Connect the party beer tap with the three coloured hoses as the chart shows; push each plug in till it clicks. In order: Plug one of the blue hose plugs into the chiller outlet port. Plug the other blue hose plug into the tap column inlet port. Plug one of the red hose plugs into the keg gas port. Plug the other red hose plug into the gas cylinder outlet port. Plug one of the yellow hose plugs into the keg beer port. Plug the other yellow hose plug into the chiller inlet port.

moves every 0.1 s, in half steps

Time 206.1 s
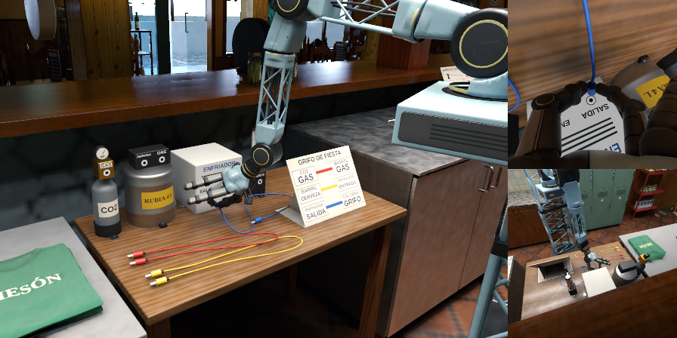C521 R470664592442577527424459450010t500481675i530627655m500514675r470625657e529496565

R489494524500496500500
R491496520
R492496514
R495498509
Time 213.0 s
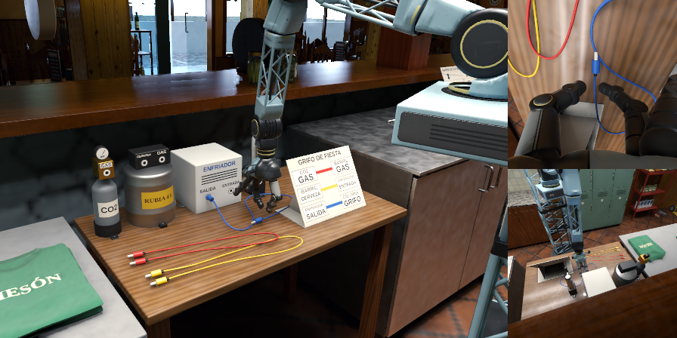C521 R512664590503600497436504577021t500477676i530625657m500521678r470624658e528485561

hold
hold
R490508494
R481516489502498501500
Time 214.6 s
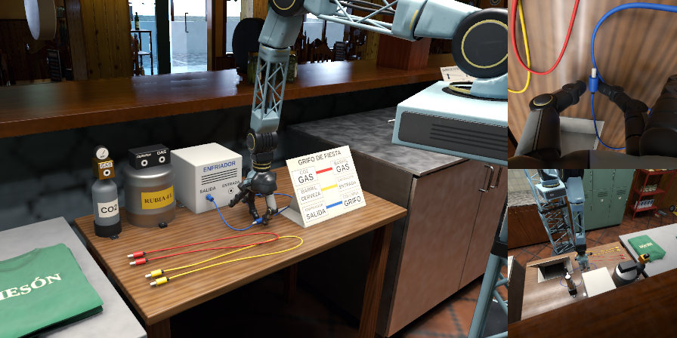C521 R508674586502600499434502575020t500477676i530625657m500520677r470624658e525493560

hold
Rt500504500m500498501
Rt500505500m500497501
Rt500505500m500496501
Rt500504500m500495500
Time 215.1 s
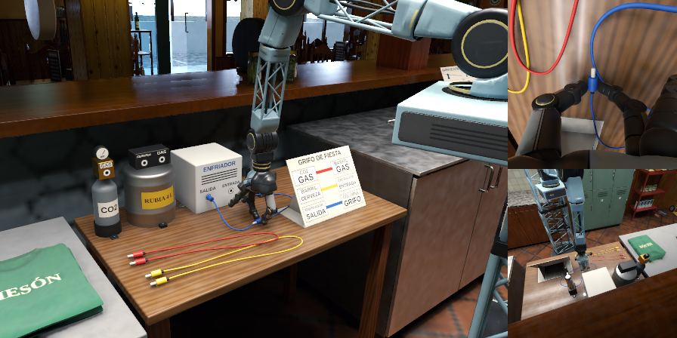C521 R508674586501600499434502575015t500481676i530625657m500519678r470624658e525493560

Rt500503499m500496499
Rt500506498i500497502m500491497r500498502
Rt500508497i500492506m500486495r500493506
Rt500508497i500493506r500490508
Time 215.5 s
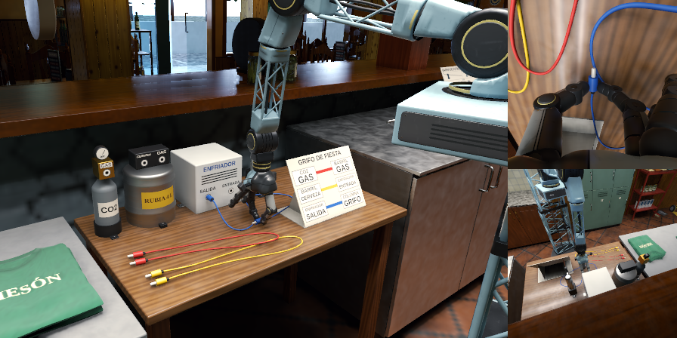C521 R508674586501600499434502575011t500483676i530621660m500518678r470622660e525493560

Ri500492506r500491507
Ri500492506r500492506
Ri500492506r500492505
Ri500492505r500492505
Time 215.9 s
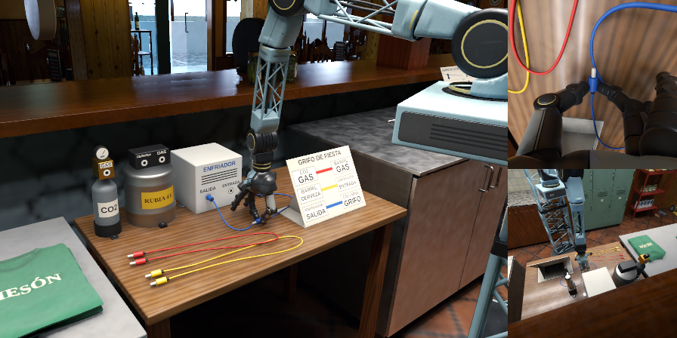C521 R508674586501600499434502575011t500483675i530612667m500518678r470610668e525493560

Ri500492505r500494504
R504494497i500493504r500493504
R504474497i500493504r500495503
R500446500
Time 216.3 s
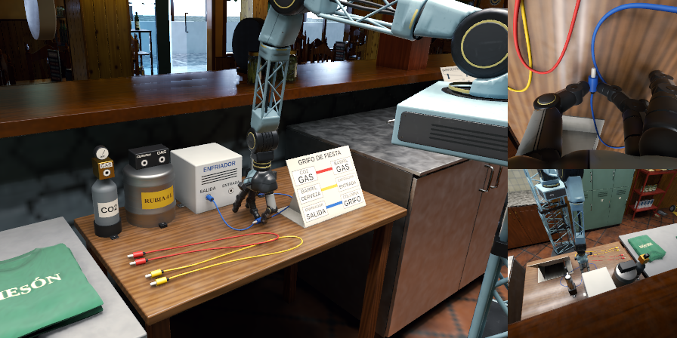C521 R509672586502600498434502575011t500483676i530603673m500517678r470602673e525491560

R495422502502502501500i500495502r500498501
R490406506
R486400508502504501500i500497501
R483398511502504501500i500497501r500499500
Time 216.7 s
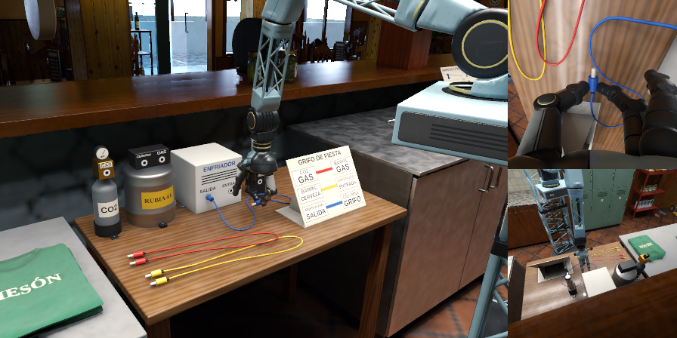C521 R507654587500600500436500577011t500483676i530597675m500517678r470600674e527475555

R478398511502506501500
R474396513503506502500r500498501
R473398515r500497501
R466408524502504501500
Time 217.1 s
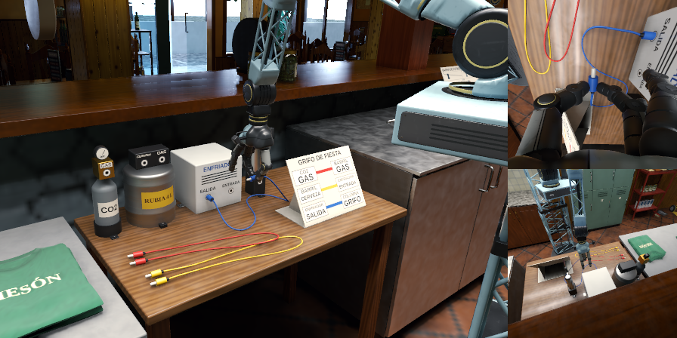C521 R502632589499600502438498579011t500483676i530595676m500517678r470598675e530458547

R455424544502504501500
R445452561503504504500r500498501e492498486
R440482574503504502500e483528502
R438504578502504501500e480550516
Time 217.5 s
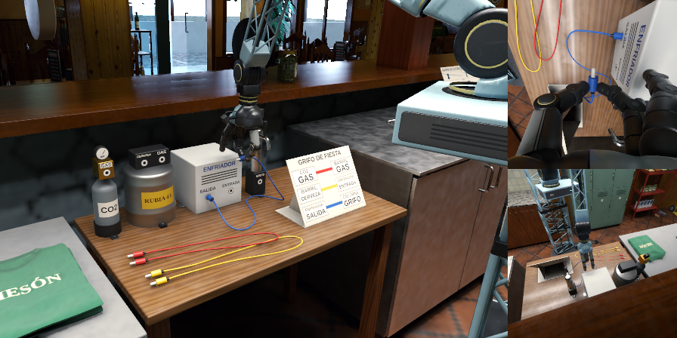C521 R491621601497600504441495581011t500483676i530595676m500517678r470595676e529456544

R438512578
R448512569502502501500
R461510554
R475514532
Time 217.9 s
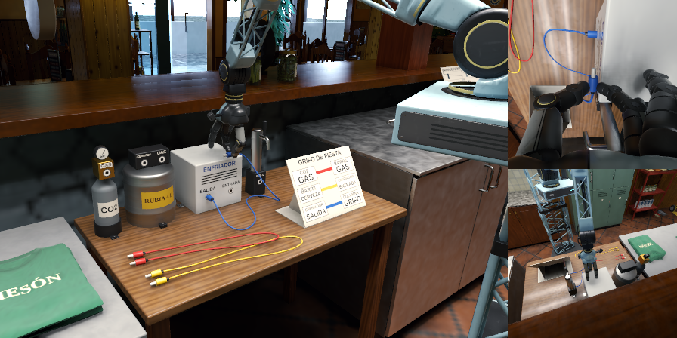C521 R480624615498600504442495582011t500483676i530595676m500517678r470594677e525468548

R490524515
R500528504499498511500
R503518499495496522500e549488557
R504512500490496531500e572480577
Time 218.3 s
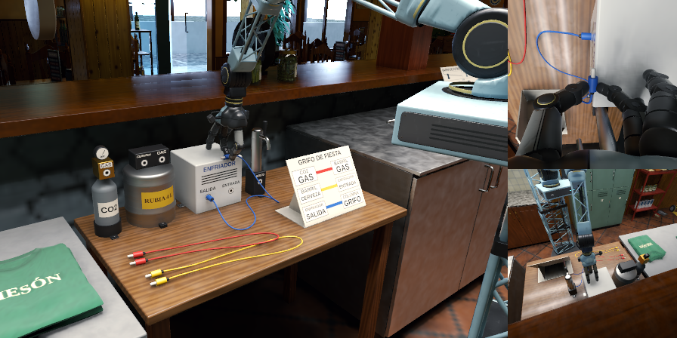C521 R479627617491600503442492581011t500483676i530595676m500517677r470594677e529470555

R503514499487494536500e584488588
R502514501487494536500e593498595
R500516500487494536500m500490497e600510597
R500516500487494536500e604522597
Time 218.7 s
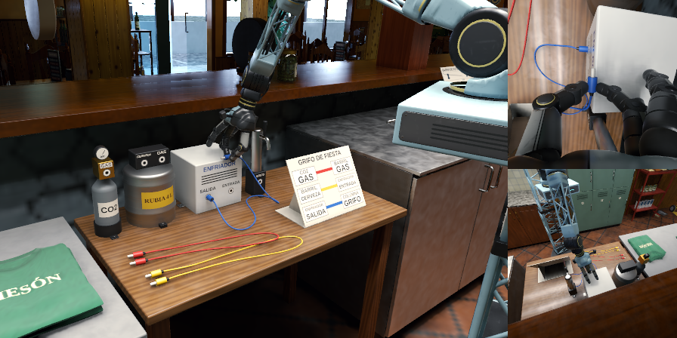C521 R480628617467594495441484579011t500481676i530595676m500516677r470594677e547468571

R500518500487494536500e607538596
R499518502487494536500e606548589
R499518502487494536500e606560584
R497518501488496530500e590560568
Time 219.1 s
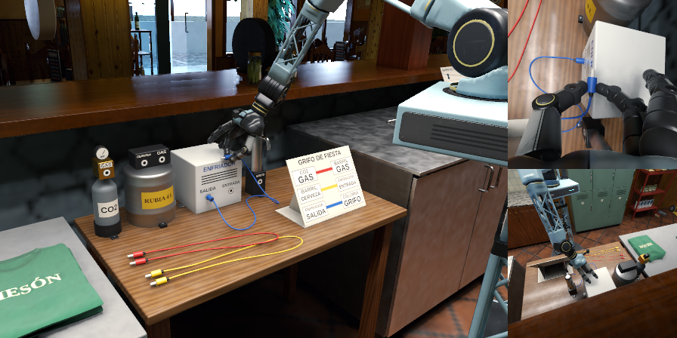C521 R480628617446583486443476578011t500480676i530595676m500515676r470594677e568474588

R495516502492498518500e551542540
hold
hold
hold
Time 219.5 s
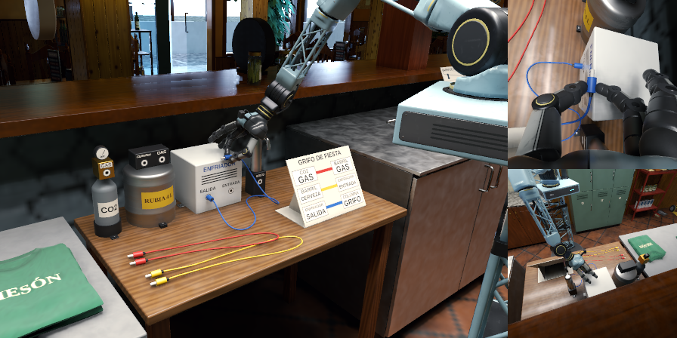C521 R480628617439578483444473579012t500480676i530595676m500515676r470594677e575478593

Rt500517494i500504498m500481493r500505498
Rt500528487i500506497m500466482r500506497
Rt500535481i500503499m500456473r500503498
Ri500499501r500499500
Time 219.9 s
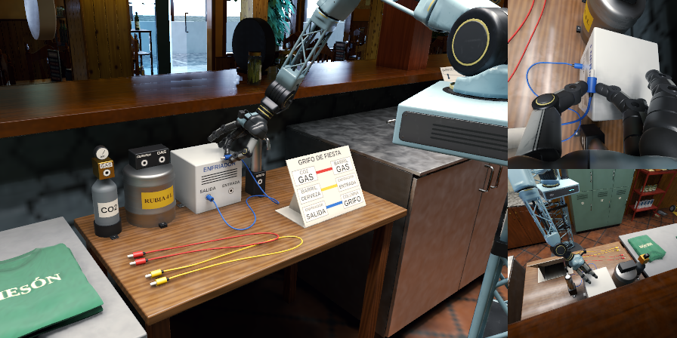C521 R480628617439578483444474579010t500481676i530599674m500514676r470599674e575478593

Ri500497502r500497501
Rt500534482i500497502
hold
hold
R501490494501504498500i500499500r500498501
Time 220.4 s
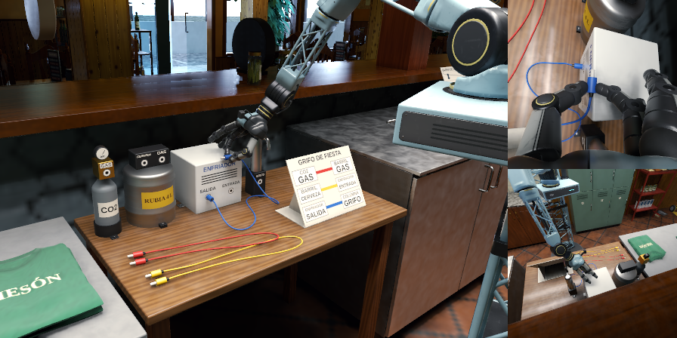C521 R480628617439578483444474579010t500481676i530596676m500514675r470596675e575478593

R509472484501508498500
R516466475502514501500
R525474468503518499500e556472511
R527484467503520499500e575490521
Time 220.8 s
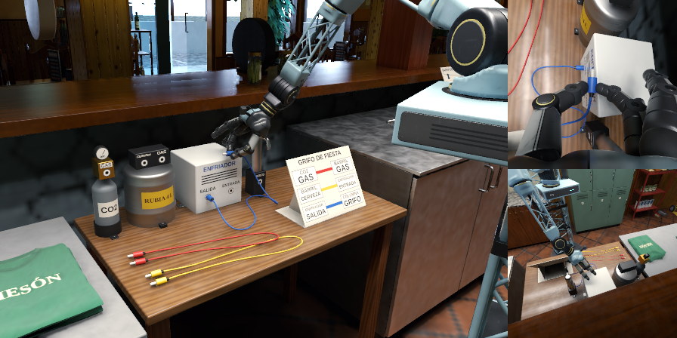C521 R483623613438578490452473583010t500481676i530595676m500515676r470595676e584472594

R523494467503520499500
R523498471501516498500
R521500475500514500500
R513498477500512500500e623590541
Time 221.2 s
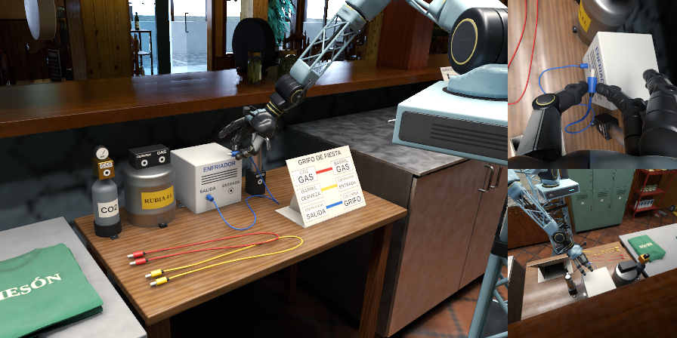C521 R488622607439579499462472588010t500482676i530595676m500515676r470595676e606480601

R515498476502512501500e611592532
R516496479502514501500e590580520
R516510472502520501500e578592516
R518524467503526499500e562602512
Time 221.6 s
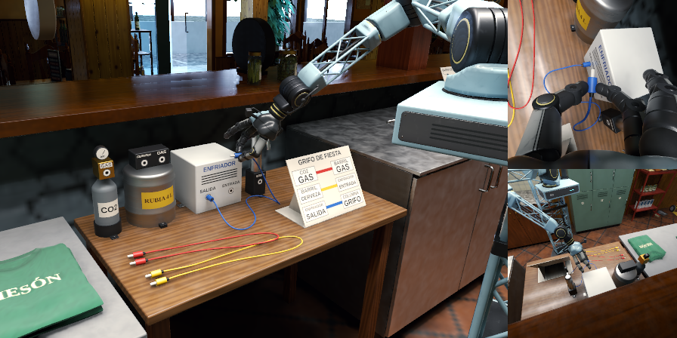C521 R491622603439579506472471592010t500482676i530595676m500515676r470595676e625498606

R521538466504530500500e542602507
R515552469505534498500e510596506
R506566476505536498500
R499574486507538499500e473604499
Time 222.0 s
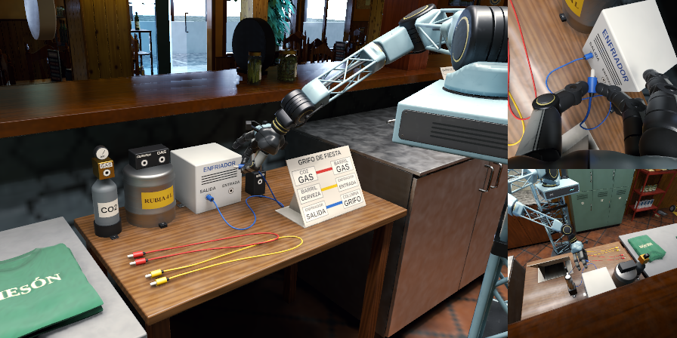C521 R494632597444579523494468595010t500482676i530595676m500515676r470595676e630518607

R498578495507540499500e469608494
R499576502505540498500e467608489
R505574512505540498500e470604483
R510568526506538497500e473588483
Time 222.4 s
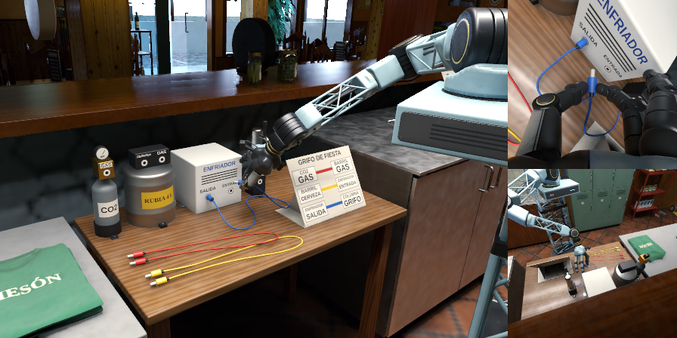C521 R495647599453578540521465591010t500482676i530595676m500515676r470595676e624540605

R517558539506538497500
R524546548506540497500
R527532554508540498500
R529522559506538497500e486540488
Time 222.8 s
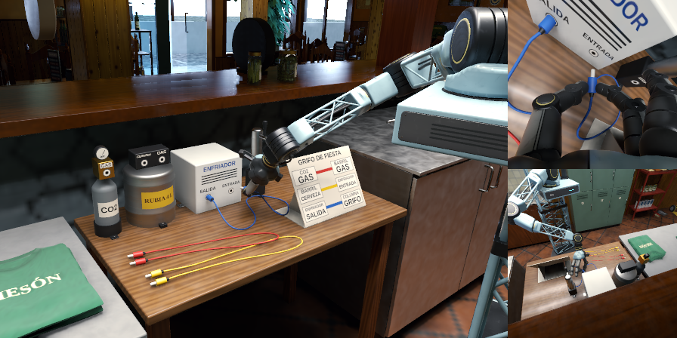C521 R499656609468577555544461581010t500482676i530595676m500515676r470595676e621551602

R530518562505538498500
R534516562505540498500e475512495
R535516561506538497500t500533483i500499500m500455472e462490502
R538514560506534497500e471490502
